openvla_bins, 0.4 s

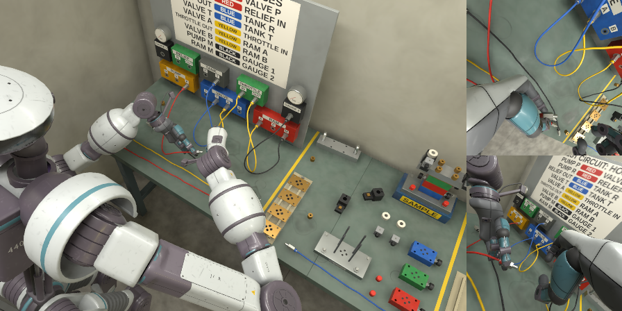R -59 -28 1371, 3 28 96, 12 -96 27, 19, tips 24 30 133, 25 85 135, 9 54 92. L -156 -15 1421, 70 69 -17, 3 -27 -96, 2, tips 21 -41 152, 24 -70 155, 9 -55 80. Base. Camera 2067, 2 -59 -80

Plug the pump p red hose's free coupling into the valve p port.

146 152 118 127 158 171 41 128 128 128 128 128 128 128 128 128 119 115 122 136 98 99 0 128 128 128 128 128 128 128 128 128 128 128 128
